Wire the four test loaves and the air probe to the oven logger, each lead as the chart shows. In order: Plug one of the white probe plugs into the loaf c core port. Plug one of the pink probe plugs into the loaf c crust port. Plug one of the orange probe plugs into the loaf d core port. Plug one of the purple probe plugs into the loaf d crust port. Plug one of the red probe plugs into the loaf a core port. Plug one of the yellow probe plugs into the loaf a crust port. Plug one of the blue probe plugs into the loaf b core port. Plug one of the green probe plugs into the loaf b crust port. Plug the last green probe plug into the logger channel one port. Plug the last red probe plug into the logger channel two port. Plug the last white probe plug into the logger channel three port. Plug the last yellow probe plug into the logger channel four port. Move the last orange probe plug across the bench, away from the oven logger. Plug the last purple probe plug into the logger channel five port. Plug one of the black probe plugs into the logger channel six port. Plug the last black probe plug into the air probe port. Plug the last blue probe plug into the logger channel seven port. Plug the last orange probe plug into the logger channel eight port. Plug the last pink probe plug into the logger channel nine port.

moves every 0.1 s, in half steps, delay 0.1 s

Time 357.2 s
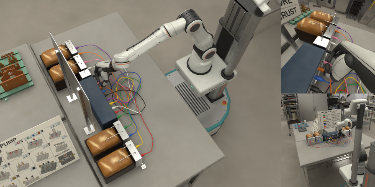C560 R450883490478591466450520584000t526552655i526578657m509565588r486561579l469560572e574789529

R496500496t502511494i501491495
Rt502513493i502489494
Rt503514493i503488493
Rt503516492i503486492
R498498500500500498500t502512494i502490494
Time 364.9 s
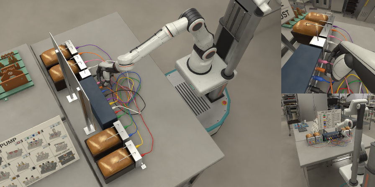C560 R451884491469588464455520587000t522555654i526576656m509563589r486560580l469559572e577787530

R486498492
hold
R488500488
R488498488
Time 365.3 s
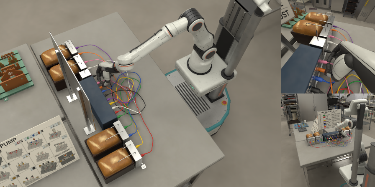C560 R451885491469588464456520587000t522555654i526576656m509564589r485561580l469560573e577788530

R490496488
R494496492
R498496496
R502496498
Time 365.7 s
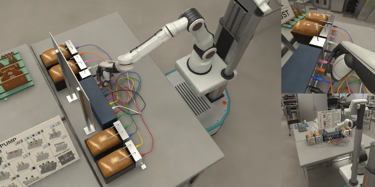C560 R452884491469588464455520587000t522555654i526576656m509564589r485561580l469560573e577787530

R504496500
hold
R502498500
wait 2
Rt503512494i503488493m500500501l501499501
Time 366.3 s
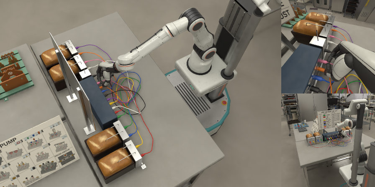C560 R452884491469588464455520587000t523555654i527576656m509564589r485561580l469560573e578787530

Rt502503497i501497497m500499507r500500504l500500503
Rt501493500i499508500m500499508r500497512l502496507
R502498500t500490500i498512500m500498512r500498508l501498506
Rt500490502i497512501m499499510
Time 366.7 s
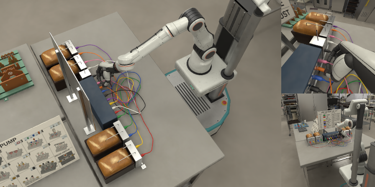C560 R452884491469588464454520587002t525550653i526584656m509562598r486558589l470556579e578787530

Rt500492502i498506501r500500503l500500502
Rt500494501i499501500l500500502
Rr500500503l500500502
Rt499496501r500499502l500500502
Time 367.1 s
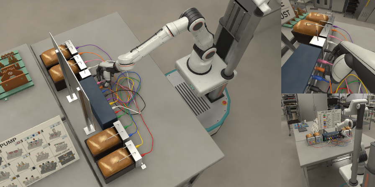C560 R452884491469588464454520587010t525544654i525589656m509561605r486558593l469557582e578787530

Rt499497502l501500502
hold
Rl501499501
Rt499498502l500499501
hold
Rt499499501
R506492504t498491501i498507500
R510476510t498490501i498508500
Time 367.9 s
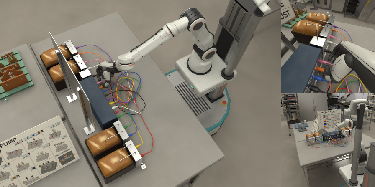C560 R453884491469588464454520587013t524542655i525590656m509561605r486557594l469556584e578787531

R518458516498496500500t498491501i498508500
R530444521494488498500t500499500i499502500
R540444521492478496500t501503499i500499500
R548448519490472494500t501504499i500497500
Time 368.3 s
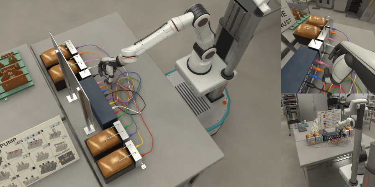C560 R460872495475587457445524580022t523536655i524597657m508561605r486557594l469556584e588782537

R550456515488470492500
R550462513488468492500
R550466511488468494500
R550466511486468494500
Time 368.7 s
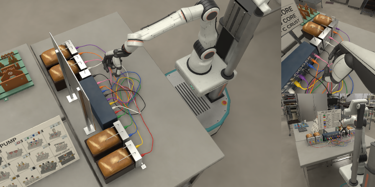C560 R472864497491583445429533562019t524538655i524595657m508561605r486557594l469556584e600779544

R550464511486468492500
R556462511488468492500
R558460509488472494500
R558462509490478494500
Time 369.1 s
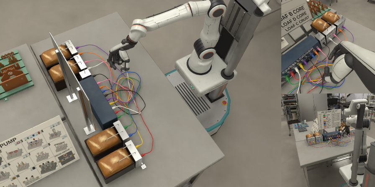C560 R484857498505579439420540545019t524538655i524595657m508561605r486557594l469556584e609777547

R550468507494486494500
R540474505
R526484503
R514492502500498498500
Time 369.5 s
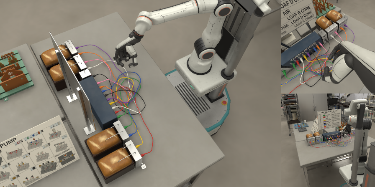C560 R493851499510577437418543539019t524538655i524595657m508561605r486557594l469556584e617777549

hold
hold
hold
hold
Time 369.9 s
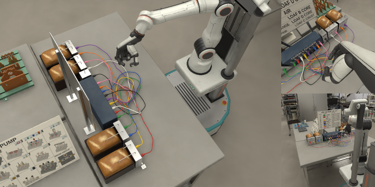C560 R493851499511577437418543538019t524538655i524595657m508561605r486557594l469556584e617777549

hold
hold
hold
hold
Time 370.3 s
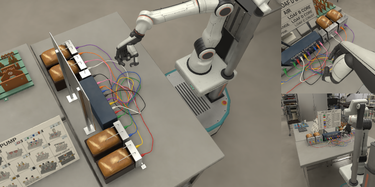C560 R493851499511577437418543538019t524538655i524595657m508561605r486557594l469556584e617777549

hold
hold
hold
hold
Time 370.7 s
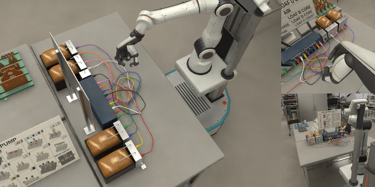C560 R493851499511577437418543538019t524538655i524595657m508561605r486557594l469556584e617777549

done
